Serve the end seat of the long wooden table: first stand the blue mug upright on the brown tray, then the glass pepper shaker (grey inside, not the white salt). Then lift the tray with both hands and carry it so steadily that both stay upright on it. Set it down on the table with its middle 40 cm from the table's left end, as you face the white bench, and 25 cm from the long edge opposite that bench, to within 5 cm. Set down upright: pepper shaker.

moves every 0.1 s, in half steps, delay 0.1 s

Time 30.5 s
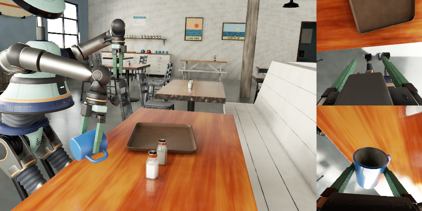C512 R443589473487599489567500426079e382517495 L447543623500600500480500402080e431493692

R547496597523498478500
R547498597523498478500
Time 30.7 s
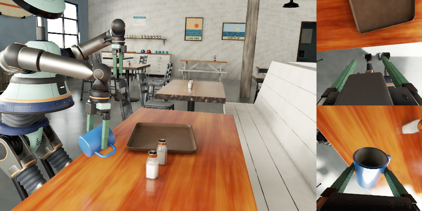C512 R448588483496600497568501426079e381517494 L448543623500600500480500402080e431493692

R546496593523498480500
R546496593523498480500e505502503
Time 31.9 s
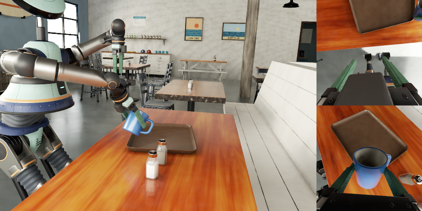C512 R479587546541579545572503431079e388525498 L448543624500600500480500402080e431493692

R543492592523498478500
R546490593523498478500
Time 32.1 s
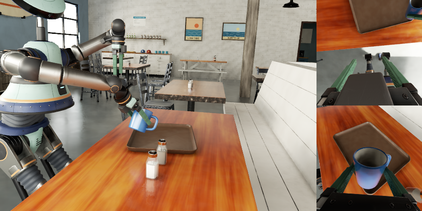C512 R484586556547571552573502431079e391529500 L448543623500600500480500402080e431493692

R545490591522498476500
R543490587522498476500
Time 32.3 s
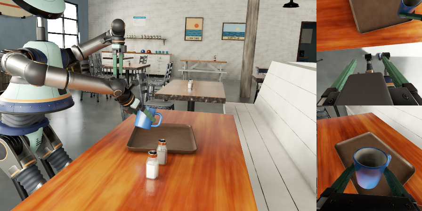C512 R489586567552562558574502432079e394533503 L448543624500600500480500402080e431493692

R541490587523498478500
R537500576521498479500
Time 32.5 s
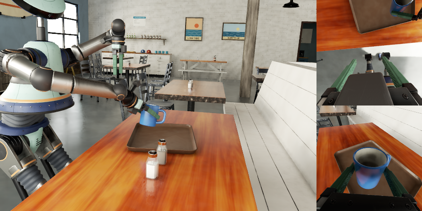C512 R493585576556553564574501433079e397538507 L448543623500600500480500402080e431493692

R531512563517500480500
R522534544512500487500
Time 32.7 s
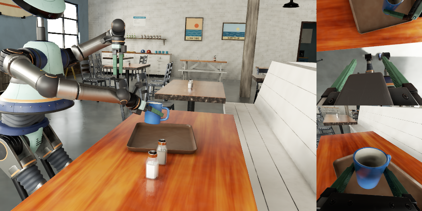C512 R498585587560541569575501434079e400550515 L448543624500600500480500402080e431493692

R515556529
R507560515
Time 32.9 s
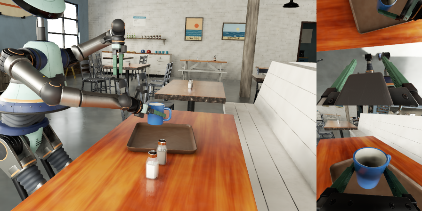C512 R500588591561536570575500434079e401553518 L448543624500600500480500402080e431493692

R502546506
R500526500
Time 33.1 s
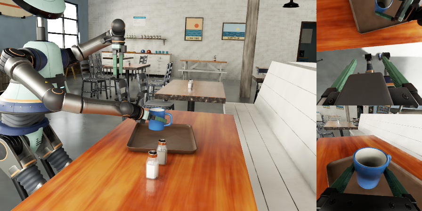C512 R501595593561536570575500434079e401559522 L448543624500600500480500402080e431493692

hold
R500500500
